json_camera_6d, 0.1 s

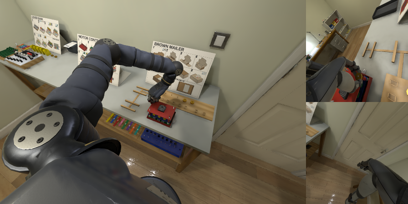R 545 276 152, 0 64 77, 62 -60 50, 96, tips 15 -12 123, 21 106 124, 4 106 125, -13 107 122, -28 104 102. L 15 -14 701, 3 63 78, 90 -35 25, 16, tips 15 -33 124, 25 -63 125, 6 -64 125, -10 -43 56, -22 -41 51. Base. Head 38 50. Camera 624, 0 -64 -77
{"right": {"position": [0.545, 0.276, 0.152], "rotation": [-0.784, -0.479, 0.395, 0.621, -0.604, 0.500], "gripper": 0.096, "thumb": [0.015, -0.012, 0.123], "index": [0.021, 0.106, 0.124], "middle": [0.004, 0.106, 0.125], "ring": [-0.013, 0.107, 0.122], "little": [-0.028, 0.104, 0.102]}, "left": {"position": [0.015, -0.014, 0.701], "rotation": [-0.426, -0.697, 0.578, 0.904, -0.347, 0.248], "gripper": 0.016, "thumb": [0.015, -0.033, 0.124], "index": [0.025, -0.063, 0.125], "middle": [0.006, -0.064, 0.125], "ring": [-0.010, -0.043, 0.056], "little": [-0.022, -0.041, 0.051]}, "base": [0.000, 0.000, 0.000], "head": [0.670, 0.880]}

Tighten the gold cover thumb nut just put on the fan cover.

{"right": {"position": [0.545, 0.276, 0.152], "rotation": [-0.784, -0.479, 0.394, 0.621, -0.604, 0.500], "gripper": 0.096, "thumb": [0.015, -0.012, 0.123], "index": [0.021, 0.106, 0.124], "middle": [0.004, 0.106, 0.125], "ring": [-0.013, 0.107, 0.122], "little": [-0.028, 0.104, 0.102]}, "left": {"position": [0.014, -0.013, 0.701], "rotation": [-0.457, -0.685, 0.568, 0.889, -0.372, 0.268], "gripper": 0.003, "thumb": [0.015, -0.032, 0.124], "index": [0.025, -0.064, 0.125], "middle": [0.006, -0.065, 0.125], "ring": [-0.010, -0.042, 0.056], "little": [-0.021, -0.041, 0.052]}, "base": [0.000, 0.000, 0.000], "head": [0.667, 0.880]}
